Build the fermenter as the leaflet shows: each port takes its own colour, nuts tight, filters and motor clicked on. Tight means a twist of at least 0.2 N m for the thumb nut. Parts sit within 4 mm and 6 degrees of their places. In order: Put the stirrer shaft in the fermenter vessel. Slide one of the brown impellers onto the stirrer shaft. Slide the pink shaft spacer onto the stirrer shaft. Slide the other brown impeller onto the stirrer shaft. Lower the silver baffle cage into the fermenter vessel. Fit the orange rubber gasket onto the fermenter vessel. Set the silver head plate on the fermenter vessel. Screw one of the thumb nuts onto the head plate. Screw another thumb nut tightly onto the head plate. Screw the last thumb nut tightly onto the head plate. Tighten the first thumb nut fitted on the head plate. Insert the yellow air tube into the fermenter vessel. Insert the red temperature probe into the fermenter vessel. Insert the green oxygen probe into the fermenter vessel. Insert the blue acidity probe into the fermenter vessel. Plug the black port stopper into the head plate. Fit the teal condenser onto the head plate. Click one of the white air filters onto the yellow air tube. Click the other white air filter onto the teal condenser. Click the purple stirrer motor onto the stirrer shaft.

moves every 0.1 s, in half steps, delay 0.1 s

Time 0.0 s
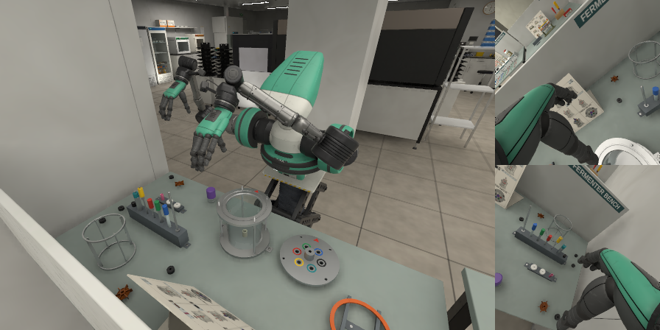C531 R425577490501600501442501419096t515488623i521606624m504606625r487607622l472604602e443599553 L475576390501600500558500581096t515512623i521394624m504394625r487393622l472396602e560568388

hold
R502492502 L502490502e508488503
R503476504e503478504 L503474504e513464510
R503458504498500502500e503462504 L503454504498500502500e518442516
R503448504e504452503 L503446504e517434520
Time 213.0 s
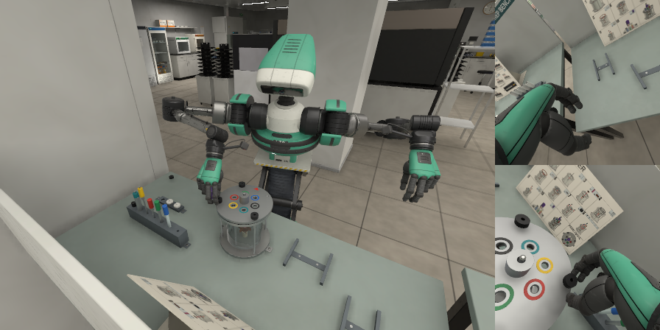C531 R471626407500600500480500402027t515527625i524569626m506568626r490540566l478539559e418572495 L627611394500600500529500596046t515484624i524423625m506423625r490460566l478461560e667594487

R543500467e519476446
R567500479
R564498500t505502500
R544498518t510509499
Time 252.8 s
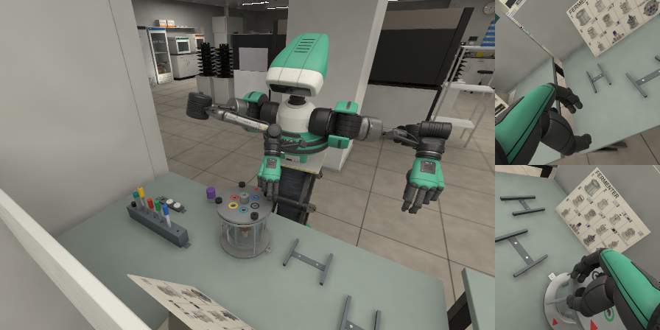C531 R525626412500600500479500402026t514526625i524566625m506567625r490541566l479539559e453562472 L621611381500600500545500589046t515484624i524423625m506423625r490460566l478461560e676594466

R436500524t499500500
R429502507m500496499
R455502488m500495499e482504526
R494500471m500499500e507496491
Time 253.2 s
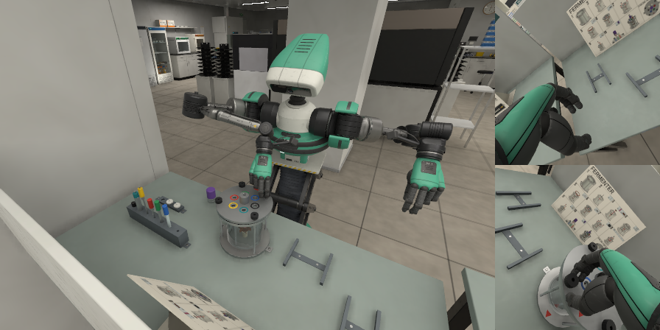C531 R515626416500600500480500402027t515527624i525570626m506568625r490541566l479539559e445564481 L621611381500600500545500589046t515484624i524423625m506423625r490460566l478461560e676594466

R537498467e530492458
R564500474e546490442
R565500496e539494453
R551498515t511508500e526494471
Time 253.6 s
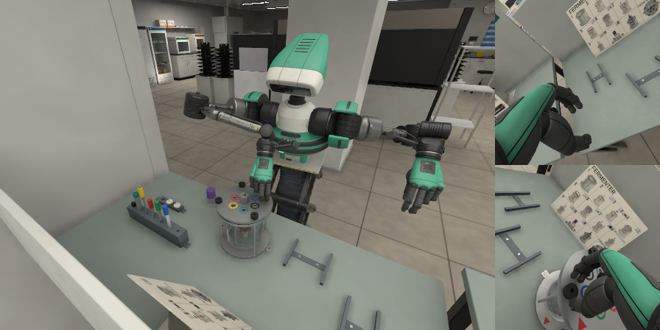C531 R519627411500600501479501402032t506520624i524566625m506567625r490541566l479539559e450563476 L620611381500600500545500589046t515484624i524423625m506423625r490460566l478461560e676594466

R506500529
R465500536t501501500
R436500524
R428502509
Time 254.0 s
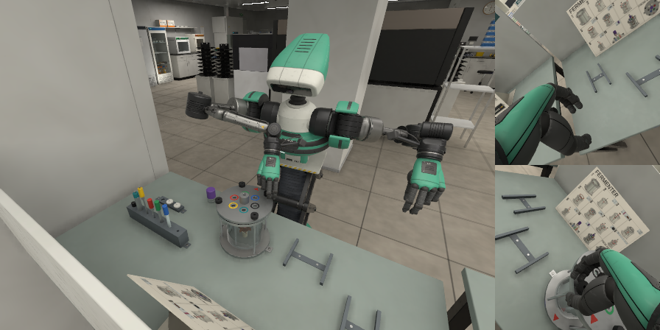C531 R522626415500600500480500402027t516527624i524566625m507571626r490541566l479539559e450563476 L621611381500600500545500589046t515484624i524423625m506423625r490460566l478461560e676594466

R449502501t499500500m500495499
R480500501m500499500
hold
hold
